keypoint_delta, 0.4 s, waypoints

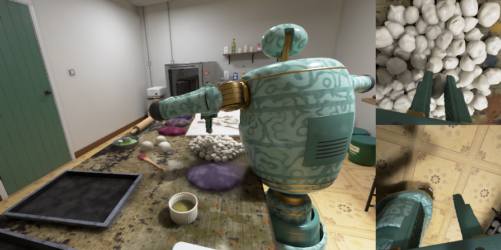R 679 309 1131, 0 100 0, 97 0 22, 40. L 99 342 942, -1 100 1, 51 0 86, 17. Base. Camera 445, -2 31 95, 100 6 0

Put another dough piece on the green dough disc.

R500500500 L490500501495500496500499504 B500500500
